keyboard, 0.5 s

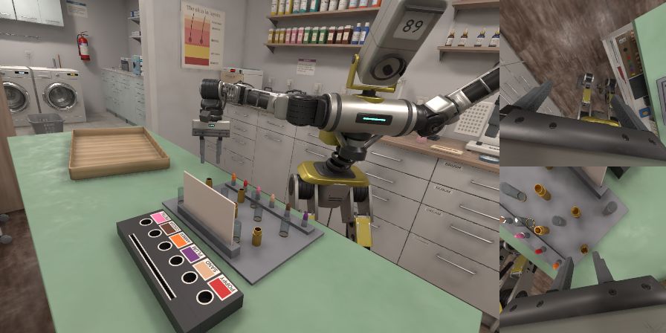R -97 282 739, 3 98 -17, -99 0 -16, 36. L 644 93 588, 0 100 0, -100 0 -6, 110. Base. Camera 398, 3 37 93, 100 -9 0

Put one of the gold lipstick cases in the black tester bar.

R> a1 f28
